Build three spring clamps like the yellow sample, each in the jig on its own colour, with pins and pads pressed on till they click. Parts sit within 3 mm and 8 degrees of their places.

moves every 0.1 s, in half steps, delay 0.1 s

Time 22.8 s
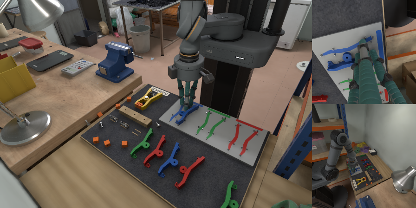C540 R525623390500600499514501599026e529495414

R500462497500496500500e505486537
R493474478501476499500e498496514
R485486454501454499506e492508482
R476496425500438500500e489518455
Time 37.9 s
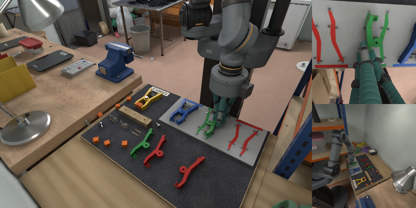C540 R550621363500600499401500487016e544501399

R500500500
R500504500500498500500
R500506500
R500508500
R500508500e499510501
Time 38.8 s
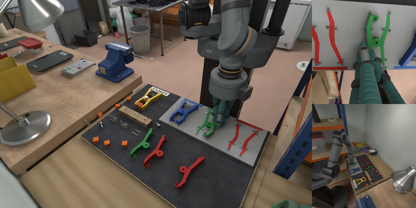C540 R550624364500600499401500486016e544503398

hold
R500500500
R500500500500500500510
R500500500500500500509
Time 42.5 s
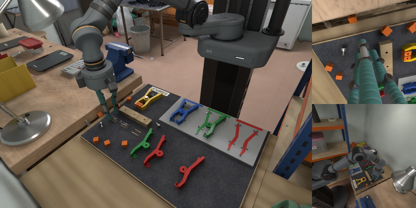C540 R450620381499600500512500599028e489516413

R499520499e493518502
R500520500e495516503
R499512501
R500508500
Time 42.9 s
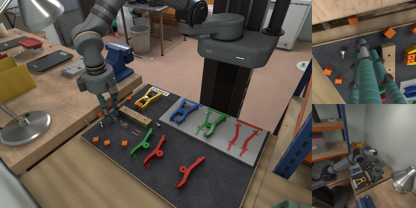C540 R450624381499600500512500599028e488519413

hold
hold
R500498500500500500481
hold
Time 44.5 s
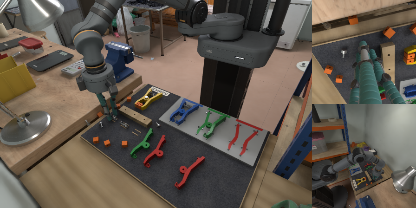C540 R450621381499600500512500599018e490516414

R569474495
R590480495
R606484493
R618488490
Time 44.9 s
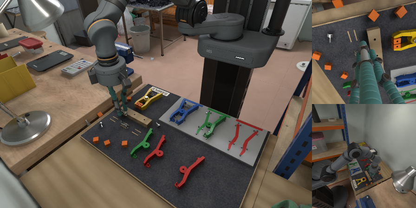C540 R464616380499600499512501599018e498509415

R623492492
R623494492
R621496490
R620498492
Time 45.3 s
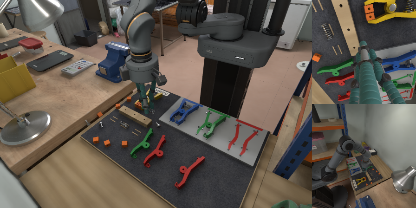C540 R490614378499600499512501599018e512500415

R620500492
R620500492500502497500
R623504492
R618506490e557496487
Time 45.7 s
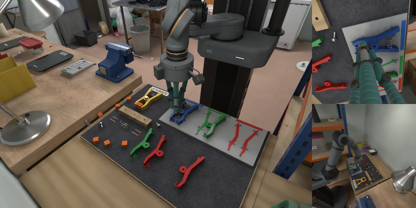C540 R516614376499600499513501599018e526495413

R610508491501500499500e554502484
R597512493
R568520493
R539524495
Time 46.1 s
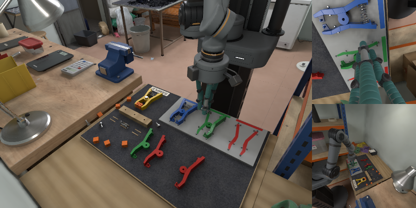C540 R543617374499600499513501599018e541495407

R517516499
hold
hold
hold
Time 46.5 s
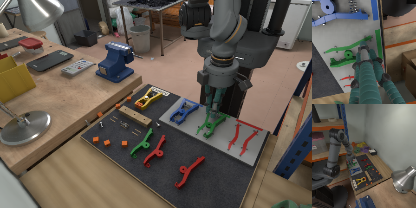C540 R546619373500600499513501599018e542496406

hold
R500504500
R500506500
R500508500
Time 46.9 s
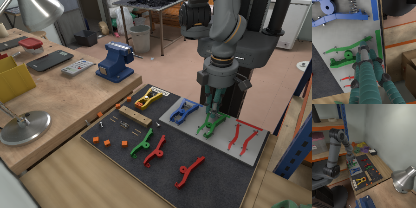C540 R546620373500600500513500599018e542497405

R500510500
R500510500
R500510500
R500510500
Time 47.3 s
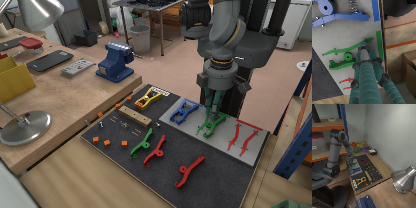C540 R546622373500600500513500599018e542498404

R500510500
R503506500
R504500498
hold
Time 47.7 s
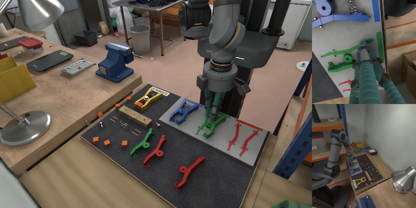C540 R547624373500600499513500599018e543499402

R501500499
hold
hold
R501500499500500500510
R501500499500500500507
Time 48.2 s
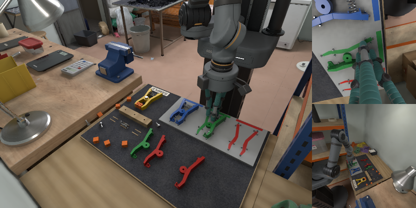C540 R547624373500600499513501599018e543499402

hold
hold
hold
hold
R500486500
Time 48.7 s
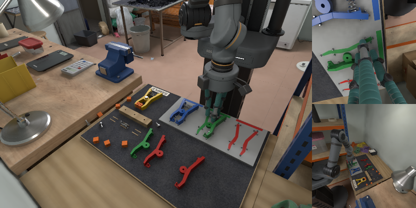C540 R547624373500600499513501599026e543499402

R500472500
R500462500
R496462499500498500500
R480474493500480500500
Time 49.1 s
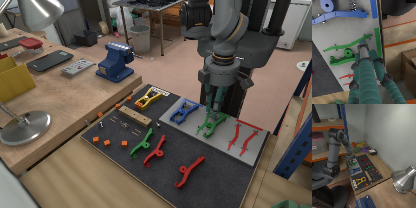C540 R547617373500600499513501599026e542496406

R460488485500460500506
R433496475500448500500
R413498468500442500500
R400500465500442500500
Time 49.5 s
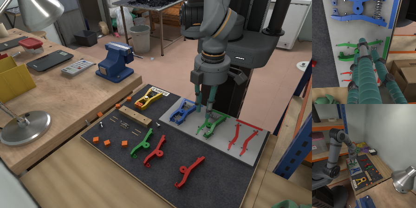C540 R536614369500600499482501598032e537495408

R396502463500444500500
R394502462499444501500
R394504462499444501500
R394508462500444503500
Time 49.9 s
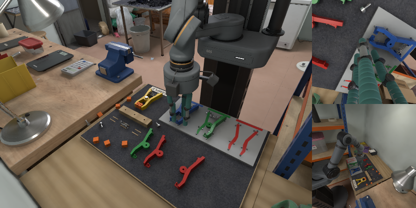C540 R513615361501600500443501582032e526500403

R399510463499446501500
R409512467499448501500
R419514471499452501500
R442518478497462503500
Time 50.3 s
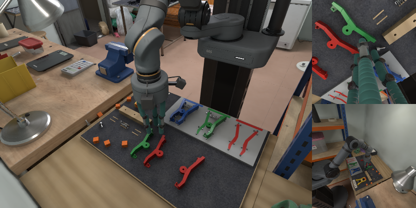C540 R492617354501600500416501554032e514508397

R462518485497474503500
R483510492499486501500
R494502497
hold
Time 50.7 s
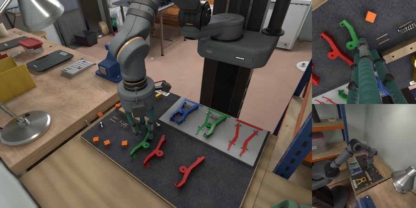C540 R484620351500600500408500539032e508514394

hold
R501510501
R501518501
R500524500
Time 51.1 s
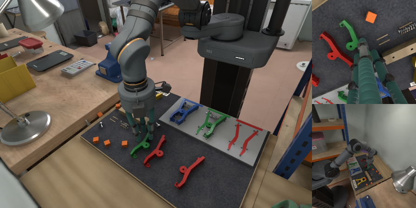C540 R484621351500600500408500539032e508514394

R500524500
R500518500
R500508500
R500502500
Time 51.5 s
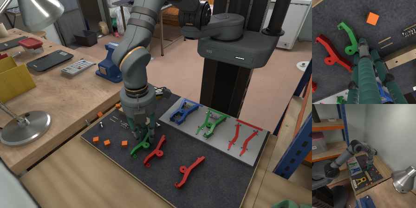C540 R484625351500600500408500539032e508516393

hold
hold
R500500500500500500477
hold
hold
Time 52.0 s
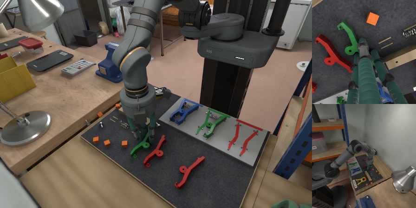C540 R484626351500600499408500539030e507516393

hold
hold
hold
hold
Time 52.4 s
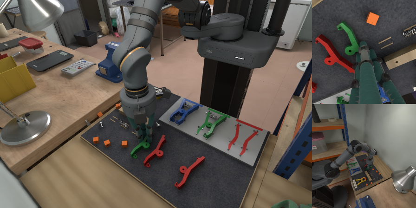C540 R484626351500600499408500539017e507516393

hold
hold
hold
R500490500
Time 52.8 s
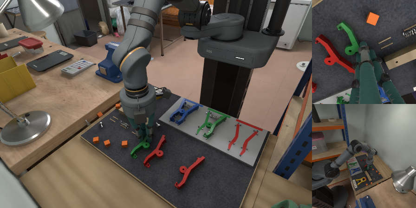C540 R484626351500600499408500539016e507516393

R500480500
R500472500
R504470501
R527470508
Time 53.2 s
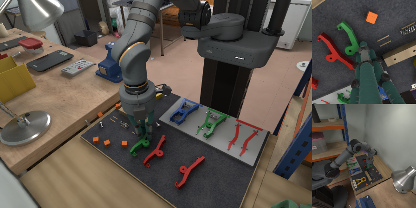C540 R484622351500600499408500539016e508514394

R555470520
R581476529
R598484534
R608492538e554466532
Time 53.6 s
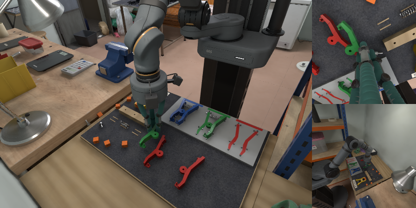C540 R495616355499600499408500539016e515507398

R611496540
R612498543
R611502540
R603506535
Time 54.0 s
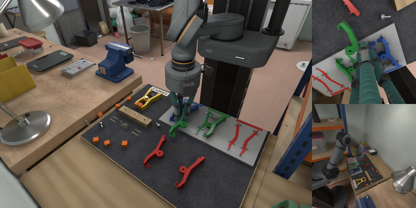C540 R519615364499600499408500539016e528499405

R588510530
R562518523
R538522515
R517514505
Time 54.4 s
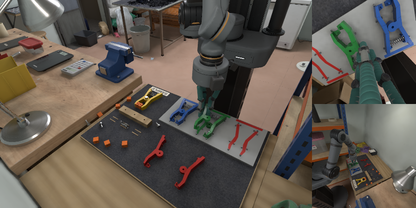C540 R538617370499600499408500539016e537497407

R504504501
R500500500
hold
hold
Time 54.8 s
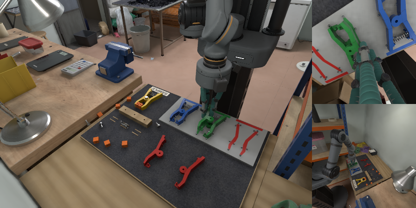C540 R540619371500600499408501539016e538497406

R500504500500502500500
R500508500
R500510500
R500510500
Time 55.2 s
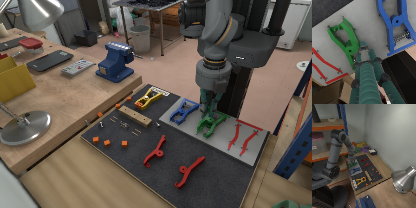C540 R540620371500600499408501540016e538498405

R500508500
R500508500
R499510501
R499510501
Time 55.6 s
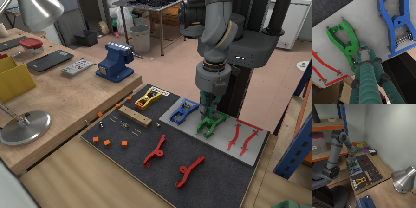C540 R541622371500600499408501540016e538499404

R500500500
hold
hold
hold
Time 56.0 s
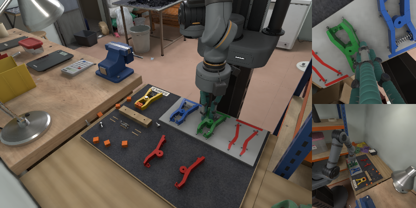C540 R541622371501600499408501540016e538499404

hold
hold
R499494501
R499488501
R500486500
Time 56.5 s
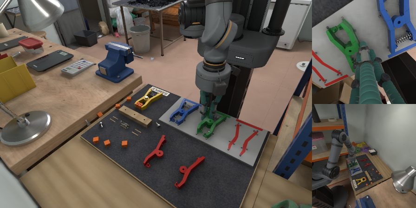C540 R540621371500600499408501540016e538499404

R500488497
R501492499
hold
R500500500
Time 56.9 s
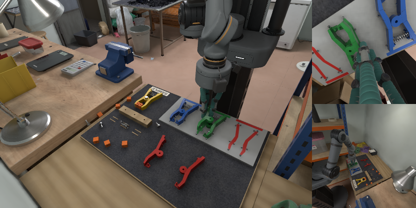C540 R540619371500600499408501540016e538497406

hold
hold
R500504500501500499500
R500506500
R499508499500502497500
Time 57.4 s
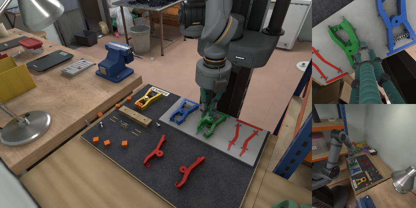C540 R540619371501600500408501540016e538498405

R499510499
R500510500
R501508501
R500508500
